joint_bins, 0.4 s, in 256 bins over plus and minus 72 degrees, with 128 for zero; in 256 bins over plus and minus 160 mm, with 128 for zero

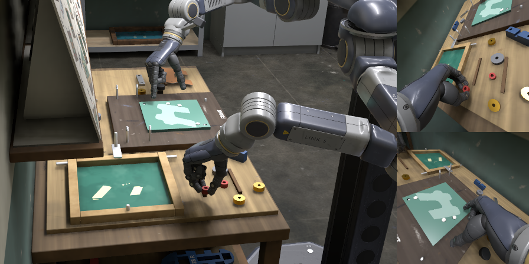R joints 71 84 -95 108 93 -47 14, 450 -174 70, -15 29 -94, 90 44 -1, 61, tips 15 -7 124, 15 95 127, 7 44 74, -10 40 66, -21 39 59. L joints 81 71 -84 99 92 -67 -35, 452 305 52, 0 0 -100, -68 74 0, 11, tips 15 -32 124, 24 -59 125, 6 -57 125, -10 -41 60, -21 -40 54. Torso joints 507. Base. Camera 732 1335 727, -22 -86 -46, -97 22 5

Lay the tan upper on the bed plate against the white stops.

158 138 123 141 108 132 145 91 128 140 117 128 118 114 128 128 128 128 128 128 128 128 128 113 133 127 147 121 132 155 0 128 128 128 128 128 128 128 128 128 128 128 128 128 128 128 129 128 128 128
